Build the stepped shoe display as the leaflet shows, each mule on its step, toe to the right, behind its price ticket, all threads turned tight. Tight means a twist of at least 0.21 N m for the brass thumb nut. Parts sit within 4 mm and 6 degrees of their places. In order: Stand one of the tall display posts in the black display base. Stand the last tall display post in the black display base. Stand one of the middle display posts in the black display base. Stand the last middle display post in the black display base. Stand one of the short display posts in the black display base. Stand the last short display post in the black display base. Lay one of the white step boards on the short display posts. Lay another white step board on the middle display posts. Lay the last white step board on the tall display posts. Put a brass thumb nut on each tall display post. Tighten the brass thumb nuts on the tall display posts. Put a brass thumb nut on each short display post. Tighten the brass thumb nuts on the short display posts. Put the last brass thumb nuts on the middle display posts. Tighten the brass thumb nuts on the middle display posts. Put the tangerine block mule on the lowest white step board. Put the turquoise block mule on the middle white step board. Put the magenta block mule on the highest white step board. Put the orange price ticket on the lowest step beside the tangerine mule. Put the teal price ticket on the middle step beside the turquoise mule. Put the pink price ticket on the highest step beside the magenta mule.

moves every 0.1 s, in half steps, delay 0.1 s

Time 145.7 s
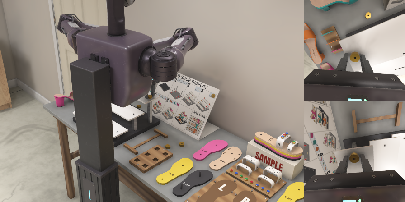C527 R503721688500600500431500427035e545618636 L446721745500600500539500408035e395621700

R501498496500390500500e485482503 L501498496500390500500
R501498496500392500500e491498503 L501498496500392500500
R501498496500390500500e498506502 L499498496500390500500
R499498496500390500500e493504503 L500496498500390500500
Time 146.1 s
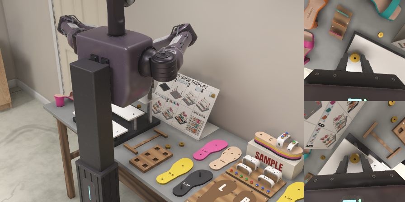C527 R503721688500600500508500400035e543614636 L446721745500600500594500467035e395623700

R501500496500390500500e498504502 L501498496500390500500
R500498498500390500500e498506502 L501498496500390500500
R500498498500390500500e498506502 L501498496500390500500
R501498496500390500500e498506502 L501498496500390500500
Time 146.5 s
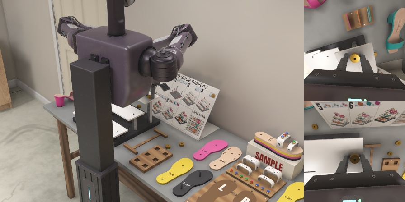C527 R503721688500600499573500431035e543615636 L446721745500600500592500539035e394624700

R501500496500390500500e493504503 L499498496500390500500
R501500496500390500500e491496503 L498498498500390500500
R501498496500390500500e491496503 L500498498500390500500
R500498498500390500500e498504502 L501498496500390500500
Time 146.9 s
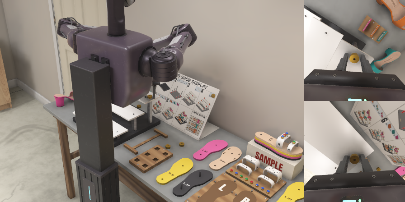C527 R503721688501600500598500519035e543615636 L446721745500600500522500597035e394626700

R501498496500390502500e498506502 L501498496500390500500
R501498496500390502500e498508502 L503496496500390500500
R501498496500390500500e498506502 L501498496500390500500
R501498496500390500500e493502503 L501498496500390500500
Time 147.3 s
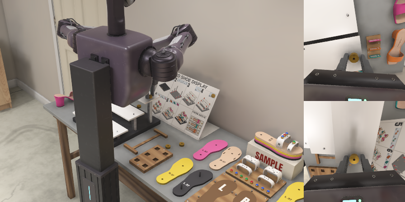C527 R503721688500600499552500585035e543615636 L447721745500600500442500582035e394627699

R499498496500390500500e496500501 L499498496498392500500
R498498498502392500500 L501496496500392498500
R500500498500416500500e485488503 L501498496500414500500
R501498496500458500500 L501498496500458500500
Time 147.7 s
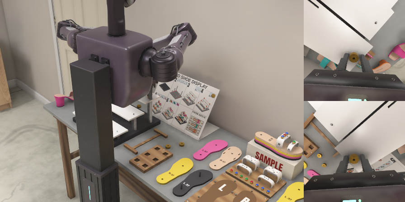C527 R503721688500600500474500597035e543614636 L446721745501600500401501515035e393629699

hold
hold
R500498498500502500479 L500498498500500500479
hold
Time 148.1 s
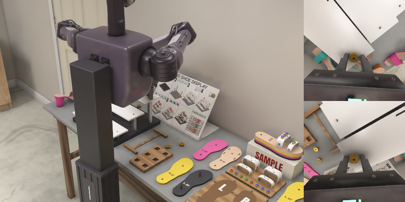C527 R503721688500600500464500593035e542612636 L447721745500600500400500504035e393629699

R501498496
hold
hold
hold
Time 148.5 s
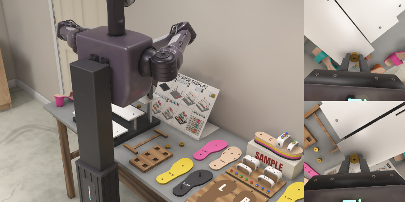C527 R503721688500600500465500594025e542613636 L446721745501600500400501504026e393629699

R501498496500524500500 L501496496500526500500
R501498496500570500500 L501496496500570500500
R501500496500600500500 L501496496502600500500
R501500496500608500500 L501496496502610500500e506490503
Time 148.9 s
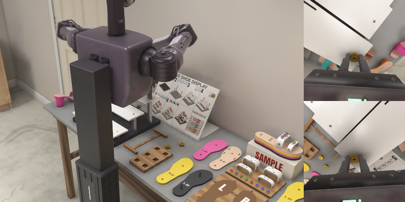C527 R503721688500600500499500600025e543615636 L447721745501600500408501538025e393629699

R499500496502610500500 L501496496500610500500
R499500496500610500500 L501496496500610500500
R501500496500610500500 L499496496500610500500
R501500496500610500500e498518502 L499496496500610500500
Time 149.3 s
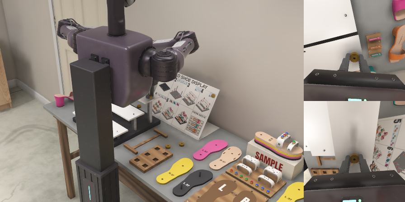C527 R503721688501600500573500568025e546622635 L447721745501600500467501594025e393627699

R501500496500610500500e496508499 L499496496500610500500
R499500496502610500500e498508502 L499496496500610502500
R499498496502608500500e498502502 L499496496502610502500
R498498498500610500500e491500503 L501496496500610502500
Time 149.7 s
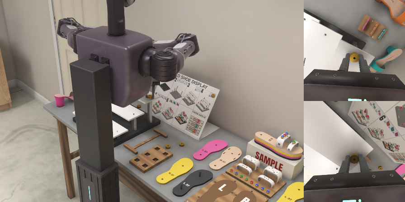C527 R503721688500600500600500491025e547625635 L447721745500600499548500588025e394626700

R498498498500610500500e491502505 L498496498500610502500
R499500496502610500500e498502502 L498496498500610500500
R499500496502610500500e500506498 L499496496502610500500
R500498498502610500500e500506500 L499496496502610500500e511492506
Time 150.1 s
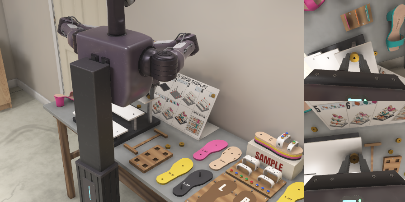C527 R503721688500600499560499420025e547625635 L447721745500600499597500524025e395625700

R500498498502610502500e497498504 L498496498500610502500
R500498498502610502500e500500502 L500496498502610502500
R500500498502610500500e498504502 L500496498502610500500
R499500496502610500500e497502504 L498496498502610500500
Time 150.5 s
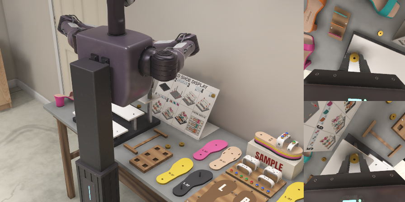C527 R503721688500600499481499402025e547625635 L447721745500600500583500444025e395622700

R498498498502610500500e498504502 L498496498502610500500
R500498498502610500500e498502502 L500496498502610500500
R500498498500610500500e493502503 L501496496502610502500
R500498498500610500500e493504503 L501496496502610502500
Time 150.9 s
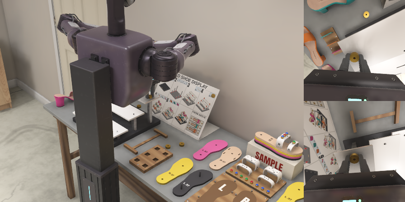C527 R503721688500600500414500448025e547625635 L446721745500600500514500401025e395621700

R501500496502610500500e498500502 L500496498502610500500
R501500496502610500500 L500496498502610500500
R501500496502586500500e500514500 L501496496502586500500
R500498498500542500500 L501496496500542500500
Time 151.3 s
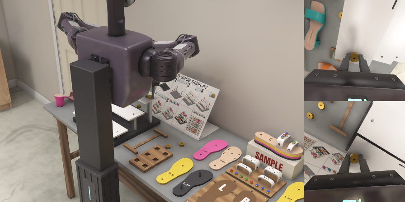C527 R503721688500600500404500527025e548626635 L446721745500600500437501422025e396619701

hold
hold
hold
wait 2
R499498494 L501494494
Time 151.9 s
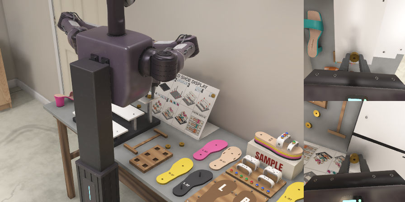C527 R503721689500600500407501536025e547627635 L447721745500600500430500429025e396618701

hold
hold
L501496494500500500500
hold
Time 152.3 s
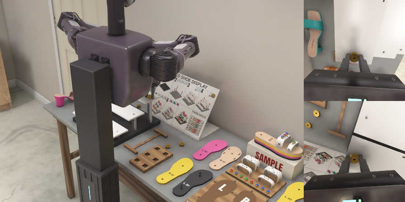C527 R503721688501600500407501536025e548627635 L447721745500600501430501429025e396618701

R501498496500500502510 L499496496500500500510
hold
hold
hold
